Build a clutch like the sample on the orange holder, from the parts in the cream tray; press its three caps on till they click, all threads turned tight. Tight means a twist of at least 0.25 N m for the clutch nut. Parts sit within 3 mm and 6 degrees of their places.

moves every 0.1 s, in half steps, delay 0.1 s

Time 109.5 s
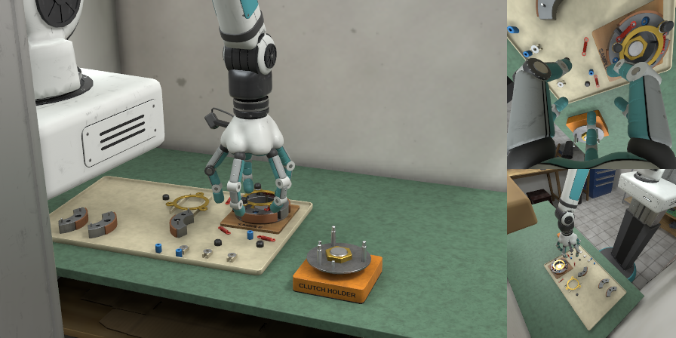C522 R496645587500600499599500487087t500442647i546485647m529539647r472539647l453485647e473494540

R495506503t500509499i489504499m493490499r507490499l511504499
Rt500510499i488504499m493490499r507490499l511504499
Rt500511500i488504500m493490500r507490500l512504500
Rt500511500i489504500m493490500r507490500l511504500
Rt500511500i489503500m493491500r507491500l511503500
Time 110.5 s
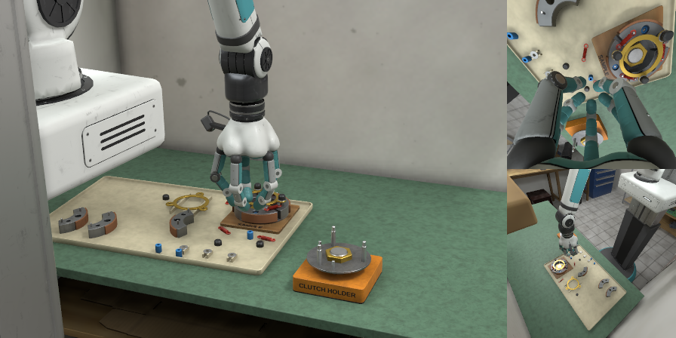C522 R495646588500600500599500487027t500474647i517494647m512516647r489515647l482494647e472496541

Rt500505497i490503495m494492495r506492495l510503495
Rt500501499i499500499m499499499r501499499l501500499
Rt500502500
Rt500506499i495502498m497495498r503496498l505502498
Rt500512494i485505491m491487491r509487491l515505491
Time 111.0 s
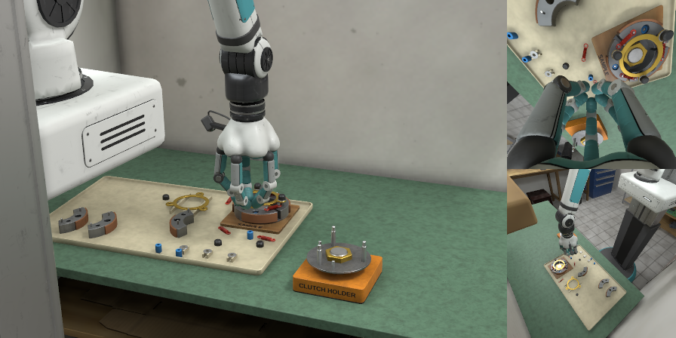C522 R495646588500600500599500487015t500482646i514495646m508512646r491512646l486495646e472496541

Rt500499501i502499501m501502501r499502501l498500501
Rt500497503
Rt500497503
hold
hold
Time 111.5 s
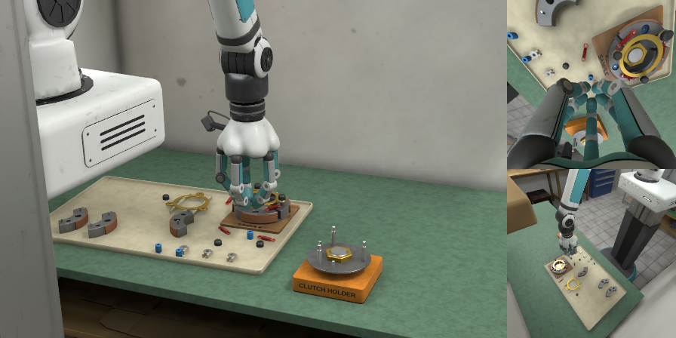C522 R495646588500600500599500487015t500484647i514495646m509513646r491513646l486496646e472496541

R499522496
R499546494
R499550496
R500540498
R500530498
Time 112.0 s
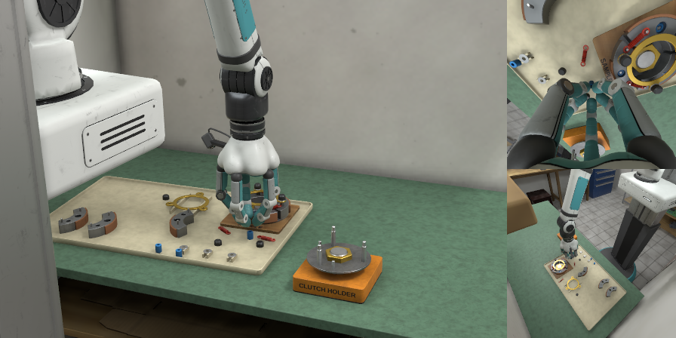C522 R494655588500600499599500487016t500484647i515495646m509513646r491513646l485495646e473502544

R500522498
R501516496
R501510496
hold
hold
